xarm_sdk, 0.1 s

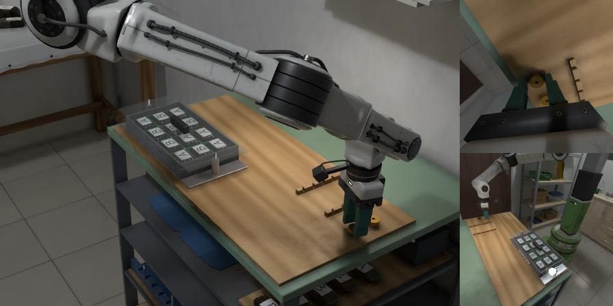R 834 -146 32, -1 0 -100, 16 99 0, 38. Base. Camera 73 -993 871, 41 75 -52, 88 -47 1
arm.set_servo_cartesian([833.6, -146.4, 32.1, 180.0, -0.4, 170.5])
arm.set_gripper_position(341)
base.move(0.0, 0.0, 0.0)

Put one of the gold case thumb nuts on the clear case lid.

arm.set_servo_cartesian([834.2, -146.0, 23.7, 180.0, -0.3, 170.5])
